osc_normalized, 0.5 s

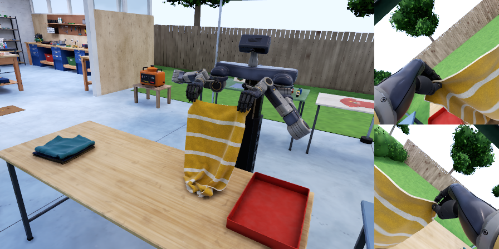R 464 -190 1252, 56 11 -82, 81 16 57, 0, tips 19 48 121, 20 59 125, 4 45 124, -12 47 122, -28 49 109. L 469 81 1254, 56 -13 -82, -80 19 -58, 0, tips 15 -40 125, 22 -51 126, 3 -48 125, -13 -47 122, -28 -49 109. Base. Camera 1627 415 1627, -81 -45 -37, -50 87 4

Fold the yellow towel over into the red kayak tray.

[0.000, -0.001, 0.250, 0.000, 0.000, 0.000, 1.00, 0.000, 0.000, 0.000, 0.000, 0.000, 0.000, 0.000, 0.000, 0.000, 0.000, 0.000, 0.000, 0.000, 0.000, 0.000, 0.006, -0.003, 0.251, 0.000, 0.000, 0.000, 1.00, 0.000, 0.000, 0.000, 0.000, 0.000, 0.000, 0.000, 0.000, 0.000, 0.000, 0.000, 0.000, 0.000, 0.000, 0.000, 0.000, 0.000, 0.000]
